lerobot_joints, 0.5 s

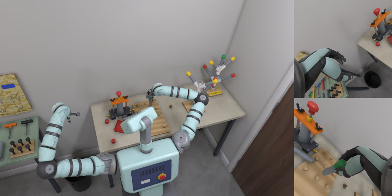R joints 113 77 -77 115 104 -90 95, 553 -188 237, 1 2 -100, 100 -2 1, 23, tips 13 22 104, 20 57 105, 6 59 105. L joints 68 126 -22 113 142 -90 53, 419 382 362, 0 0 -100, -100 0 0, 40, tips 12 -13 105, 20 -66 106, 5 -65 105. Torso joints 149. Base. Camera -509 231 1417, 65 -24 -72, -31 -95 3
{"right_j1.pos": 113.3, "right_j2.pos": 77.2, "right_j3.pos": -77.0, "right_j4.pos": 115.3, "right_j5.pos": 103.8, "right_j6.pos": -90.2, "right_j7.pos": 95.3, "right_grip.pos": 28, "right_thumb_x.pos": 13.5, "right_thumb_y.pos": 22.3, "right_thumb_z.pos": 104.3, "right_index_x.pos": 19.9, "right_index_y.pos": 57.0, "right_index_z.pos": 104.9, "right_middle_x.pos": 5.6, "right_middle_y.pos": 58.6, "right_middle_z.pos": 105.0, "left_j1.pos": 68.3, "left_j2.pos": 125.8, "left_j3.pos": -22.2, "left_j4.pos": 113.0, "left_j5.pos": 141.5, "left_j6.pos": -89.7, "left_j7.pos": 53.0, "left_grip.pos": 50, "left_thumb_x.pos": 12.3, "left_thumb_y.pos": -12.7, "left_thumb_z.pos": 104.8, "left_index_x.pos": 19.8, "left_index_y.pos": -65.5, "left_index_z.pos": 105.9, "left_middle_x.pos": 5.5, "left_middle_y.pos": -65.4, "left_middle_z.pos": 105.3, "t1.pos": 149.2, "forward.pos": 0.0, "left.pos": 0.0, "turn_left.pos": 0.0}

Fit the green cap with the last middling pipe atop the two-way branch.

{"right_j1.pos": 118.1, "right_j2.pos": 87.4, "right_j3.pos": -73.7, "right_j4.pos": 105.5, "right_j5.pos": 116.3, "right_j6.pos": -98.1, "right_j7.pos": 83.3, "right_grip.pos": 10, "right_thumb_x.pos": 14.6, "right_thumb_y.pos": 42.2, "right_thumb_z.pos": 97.3, "right_index_x.pos": 18.7, "right_index_y.pos": 48.5, "right_index_z.pos": 102.3, "right_middle_x.pos": 5.3, "right_middle_y.pos": 48.8, "right_middle_z.pos": 101.2, "left_j1.pos": 68.2, "left_j2.pos": 125.8, "left_j3.pos": -22.2, "left_j4.pos": 113.0, "left_j5.pos": 141.4, "left_j6.pos": -89.7, "left_j7.pos": 53.0, "left_grip.pos": 50, "left_thumb_x.pos": 12.4, "left_thumb_y.pos": -12.5, "left_thumb_z.pos": 104.8, "left_index_x.pos": 19.8, "left_index_y.pos": -66.2, "left_index_z.pos": 105.9, "left_middle_x.pos": 5.5, "left_middle_y.pos": -65.4, "left_middle_z.pos": 105.3, "t1.pos": 149.2, "forward.pos": 0.0, "left.pos": 0.0, "turn_left.pos": 0.0}
